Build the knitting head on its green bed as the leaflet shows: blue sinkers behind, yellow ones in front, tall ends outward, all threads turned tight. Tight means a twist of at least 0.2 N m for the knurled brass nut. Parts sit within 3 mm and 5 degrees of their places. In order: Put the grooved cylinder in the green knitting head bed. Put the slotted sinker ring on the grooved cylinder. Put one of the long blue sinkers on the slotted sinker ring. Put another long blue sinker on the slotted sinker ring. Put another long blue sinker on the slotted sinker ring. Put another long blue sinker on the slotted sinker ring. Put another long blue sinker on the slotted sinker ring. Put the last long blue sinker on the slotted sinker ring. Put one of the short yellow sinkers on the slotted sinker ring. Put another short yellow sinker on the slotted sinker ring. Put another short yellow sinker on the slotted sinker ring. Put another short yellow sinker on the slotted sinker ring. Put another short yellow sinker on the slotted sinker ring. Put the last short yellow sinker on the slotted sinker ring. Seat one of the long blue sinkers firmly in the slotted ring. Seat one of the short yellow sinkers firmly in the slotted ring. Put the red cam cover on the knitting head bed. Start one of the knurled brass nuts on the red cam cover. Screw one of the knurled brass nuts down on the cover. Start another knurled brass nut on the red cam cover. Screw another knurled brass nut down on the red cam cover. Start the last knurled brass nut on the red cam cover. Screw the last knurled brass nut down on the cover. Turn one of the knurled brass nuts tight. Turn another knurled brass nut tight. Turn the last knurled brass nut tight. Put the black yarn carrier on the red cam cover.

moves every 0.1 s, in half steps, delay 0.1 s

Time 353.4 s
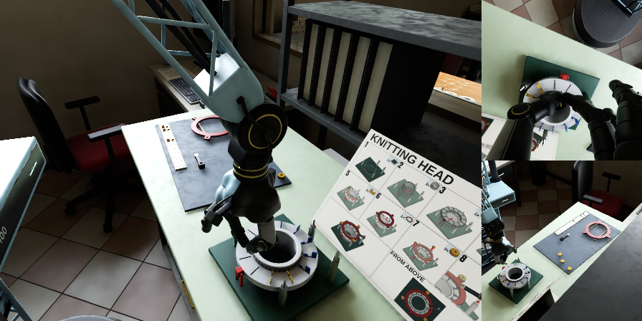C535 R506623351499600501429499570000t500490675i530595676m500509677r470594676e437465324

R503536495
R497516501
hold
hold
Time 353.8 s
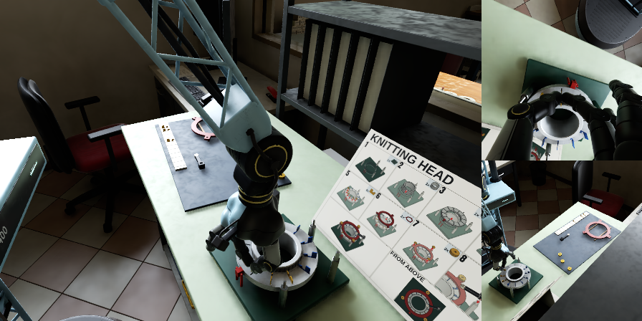C535 R507631348499600500428499570000t500490675i530595676m500509677r470594676e442469323

hold
R499502502
R499506502
R499510502501500498500
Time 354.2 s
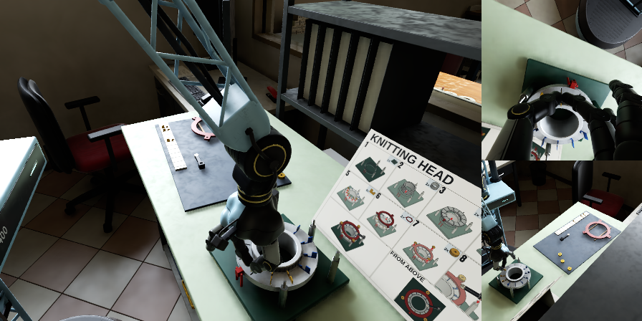C535 R507631348500600500428500570000t500490675i530595676m500509677r470594676e442469323

R500510500
R498508499
R500506500
R500506500
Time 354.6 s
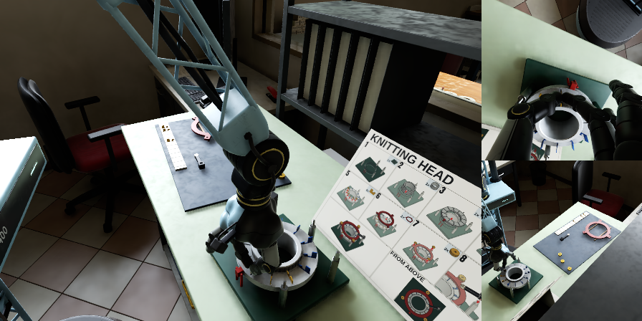C535 R507633349500600500428500570000t500490675i530595676m500509677r470594676e443470323

R501508498
R501510498
R500500500
hold
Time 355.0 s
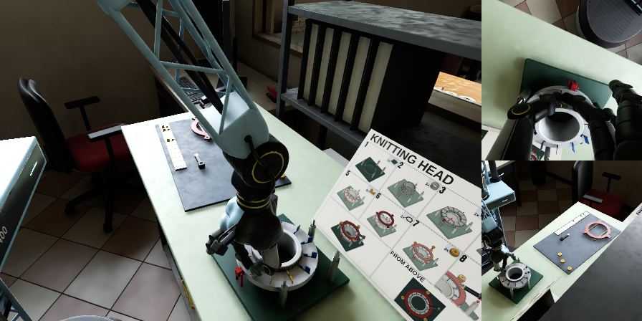C535 R507634349501600500428500570000t500490675i530595676m500509677r470594676e444471324

hold
hold
hold
hold
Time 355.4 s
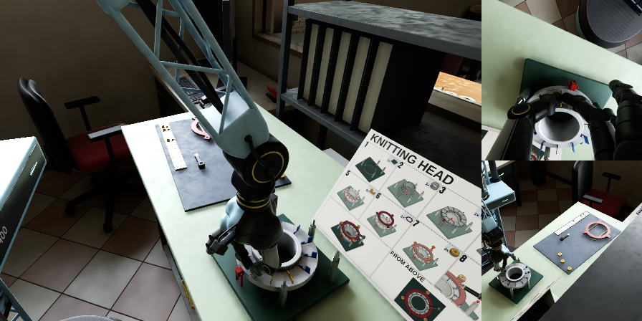C535 R507634349501600500428500570000t500490675i530595676m500509677r470594676e444470324

hold
R498498499
R499496497
hold
R498500499
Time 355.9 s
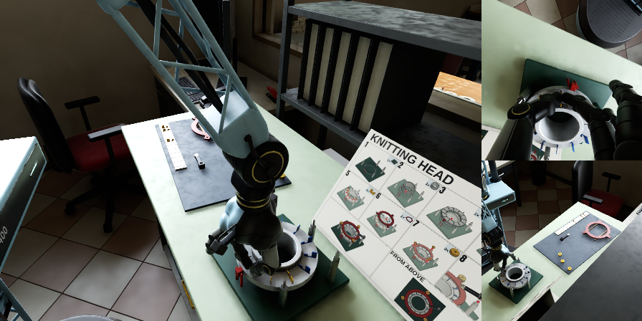C535 R507634348501600500428500570000t500490675i530595676m500509677r470594676e443470323

R498504499
R498506499
R500508500
R502510501
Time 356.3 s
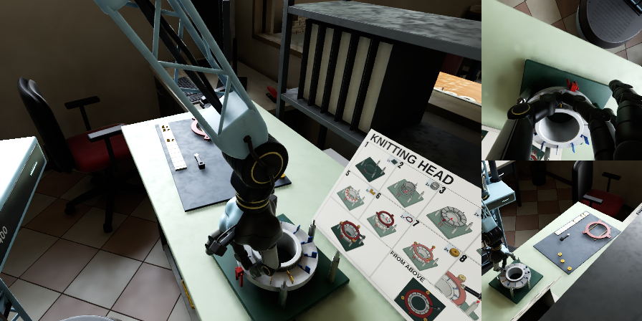C535 R507634348501600500428500570000t500490675i530595676m500509677r470594676e444470323

R503508499
hold
R500500500
hold
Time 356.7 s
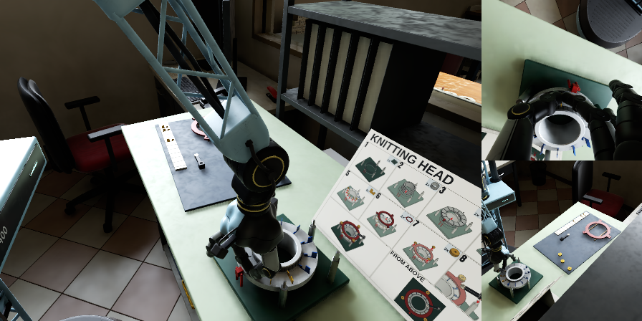C535 R507636348500600500428500570000t500490675i530595676m500509677r470594676e445471323

hold
hold
Rt500508497m500487494
Rt500506498m500489496
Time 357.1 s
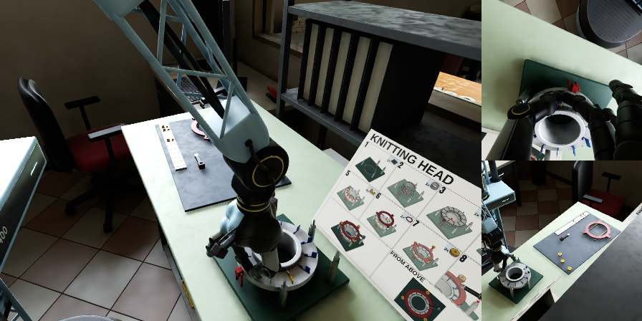C535 R507636348501600500428500570000t500490675i530595676m500509677r470594676e445471323

Rt500505498m500491496
Rt500504498m500493497
Ri500502499r500503499
Rt500503499i500505497m500494498r500505498
Ri500507496r500507497
Rt500503499i500507496m500495498r500506497
Rt500501500i500501500m500497499r500501499
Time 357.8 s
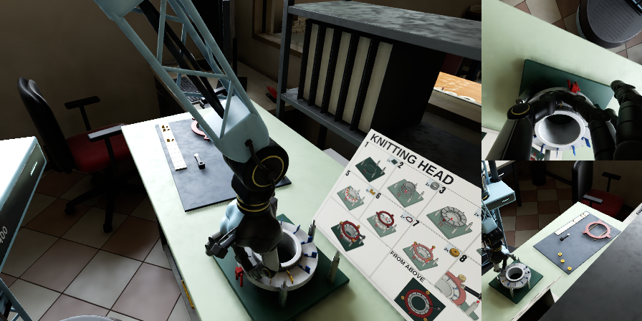C535 R507635348501600500428500570000t500489676i530598674m500510678r470599674e445471323

Rt500500499i500496503m500500499r500496502
Rt500499500m500501500
hold
Rt500499500m500501500
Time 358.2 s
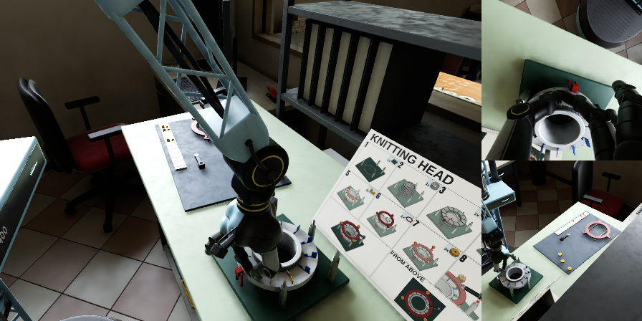C535 R507635348501600500428500570000t500488676i530598675m500511678r470598675e445471323

Rt500498500i500499500m500501500
Rt500496500m500503500
Rt500495500
Rm500502500
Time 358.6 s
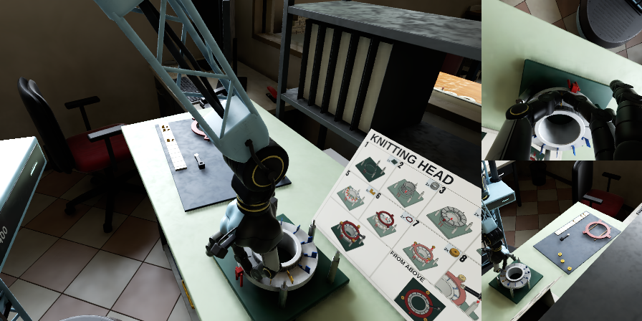C535 R507635348501600500428500570002t500487676i530596676m500512678r470597675e445471323

Rt500497500
R500486500t500498500
R500466500
R496446503t500501500i500511494r500510494
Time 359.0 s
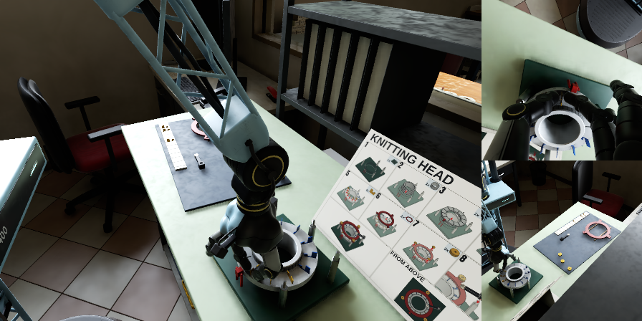C535 R507635348500600500428500570008t500483676i530596676m500514678r470597675e444471323

R494438511500502500500t500501500i500517490r500517490
R480450541500504500500i500522486r500516490
R462468579499506502500i500518488r500514491
R444488611499508502500i500512491r500511492
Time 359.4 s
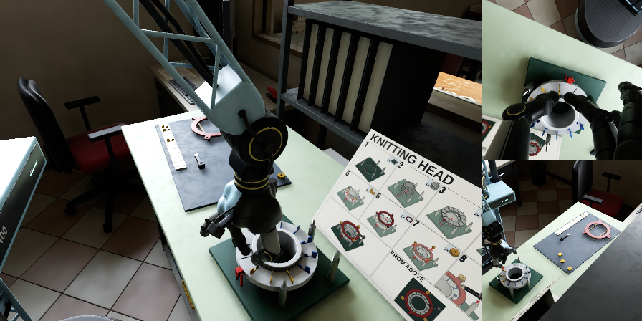C535 R505624351501600500429500571008t500483676i530611667m500514678r470610667e437465325

R441500622500510500500i500507494r500509494
R441506622500510500500r500507494
R441506622500508500500
R441506622500508500500r500502498
